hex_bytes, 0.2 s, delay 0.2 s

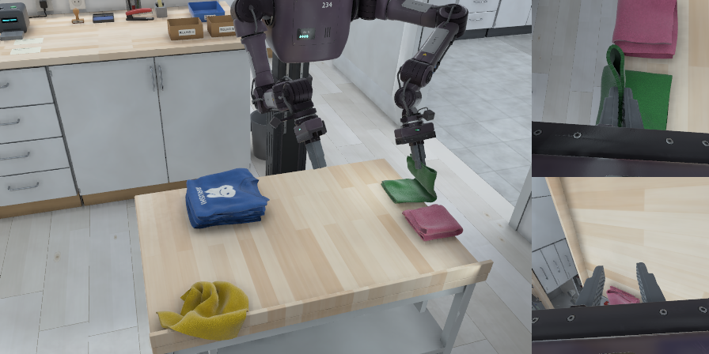R 158 737 1144, 30 80 -53, -22 59 77, 40. L 485 812 1263, 21 84 -50, -96 8 -28, 5. Base. Camera 1713, 1 56 83, 100 -2 0

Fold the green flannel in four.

800800800800800800A1E7D08958378AD7FE871FF6800800800
